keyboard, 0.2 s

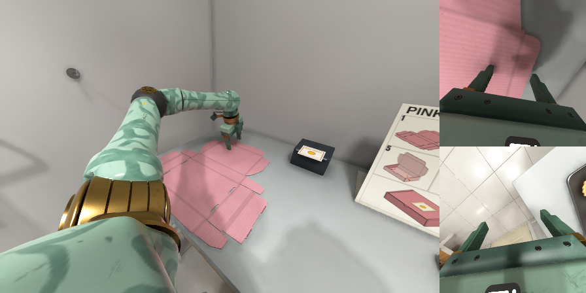R 537 275 -278, 0 100 0, -43 0 90, 110. L 69 343 621, 16 97 19, 61 -24 76, 77. Base. Head 65 31. Camera 368, 0 51 86, 100 0 0

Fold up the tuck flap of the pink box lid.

L> d1 r9 s1 z3
